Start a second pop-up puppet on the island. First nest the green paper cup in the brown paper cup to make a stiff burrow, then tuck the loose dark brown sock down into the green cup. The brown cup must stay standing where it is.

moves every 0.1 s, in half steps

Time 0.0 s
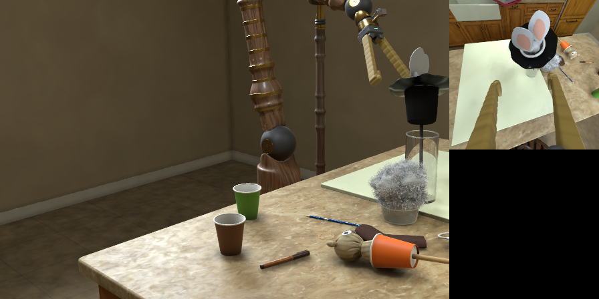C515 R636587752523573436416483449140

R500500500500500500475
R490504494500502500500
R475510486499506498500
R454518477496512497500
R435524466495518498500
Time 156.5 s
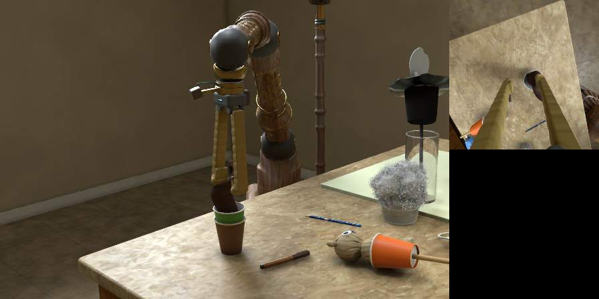C515 R498620609495600499448499585070

hold
R496508502
R498508505
R500508504
R500502500
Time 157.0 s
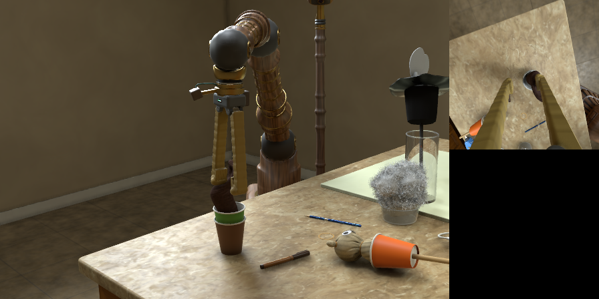C515 R498621610495600499448499586070

R500504496
R500504496
hold
hold
hold
R500502496
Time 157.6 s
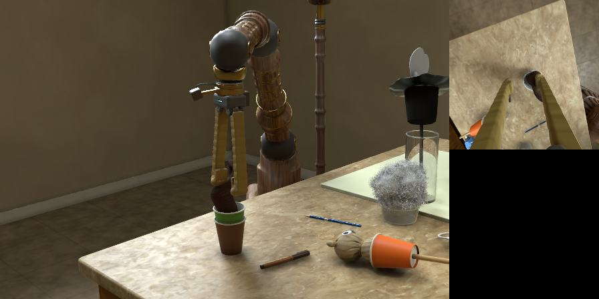C515 R498621609495600498448499585070

R501500493
R503500496
R505500502
R505500504
R503500505
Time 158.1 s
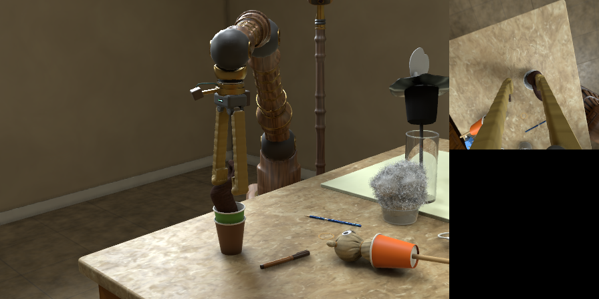C515 R498621610496600498448499585070

R498500501
R495498496
R495500496
R496500497
R496500502
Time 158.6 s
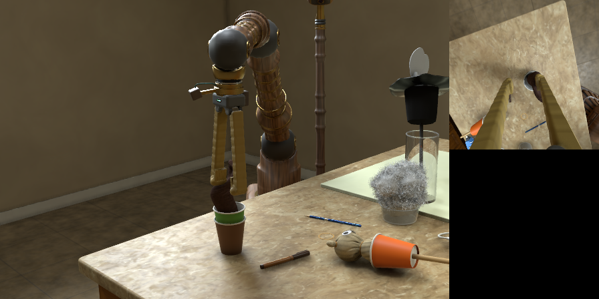C515 R498621609496600498448499585070

R500498504
R503498505
R504500503
R502500499
R501500497
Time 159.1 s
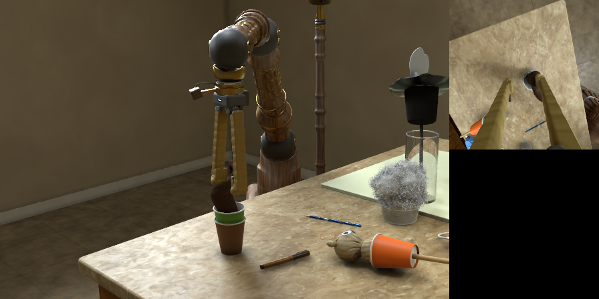C515 R498621610496600498448500585070

R501500497
hold
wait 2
R499502498
R500504496
R502506495
